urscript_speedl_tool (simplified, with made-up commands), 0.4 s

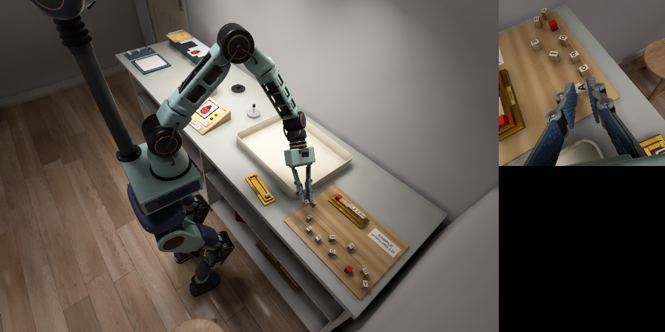R 229 802 552, 17 69 -71, -94 -11 -33, 19. Base. Camera 1714, 2 75 66, 100 -3 0

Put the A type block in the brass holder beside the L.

speedl(in_tool([-0.139, 0.131, -0.122, 0.10, 0.02, -0.24]), a=5)
rq_move(234)
set_base([0.000, 0.000, 0.000])
